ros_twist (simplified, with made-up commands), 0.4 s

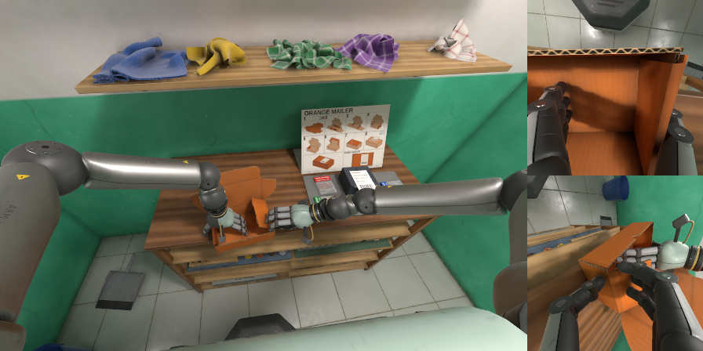R 454 -88 879, 16 80 -58, 0 58 81, 36, tips 0 -24 145, 23 14 143, 0 31 148, -23 23 147. L 481 96 817, 1 -1 -100, -5 100 -1, 126, tips 0 76 144, 23 -75 146, 0 -74 146, -23 -74 147. Base. Head -7 48. Camera 130 -11 1506, 66 -8 -74, -12 -99 0

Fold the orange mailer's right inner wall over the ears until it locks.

right_twist: {linear: {x: -0.004, y: -0.001, z: 0.000}, angular: {x: 0.00, y: 0.08, z: 0.28}}
right_gripper: {position: 0.020}
right_thumb: {thumb_x: 0.000, thumb_y: 0.000, thumb_z: 0.000}
right_index: {index_x: 0.000, index_y: 0.014, index_z: 0.002}
right_middle: {middle_x: 0.000, middle_y: -0.027, middle_z: -0.005}
right_ring: {ring_x: 0.000, ring_y: 0.000, ring_z: 0.000}
left_twist: {linear: {x: 0.000, y: 0.000, z: -0.001}, angular: {x: 0.00, y: 0.00, z: 0.00}}
left_gripper: {position: 0.118}
left_thumb: {thumb_x: 0.000, thumb_y: 0.000, thumb_z: 0.000}
left_index: {index_x: 0.000, index_y: 0.003, index_z: 0.000}
left_middle: {middle_x: 0.000, middle_y: 0.000, middle_z: 0.000}
left_ring: {ring_x: 0.000, ring_y: 0.000, ring_z: 0.000}
cmd_vel: {linear: {x: 0.000, y: 0.000}, angular: {z: 0.000}}
head: {pan: 0.00, tilt: 0.00}
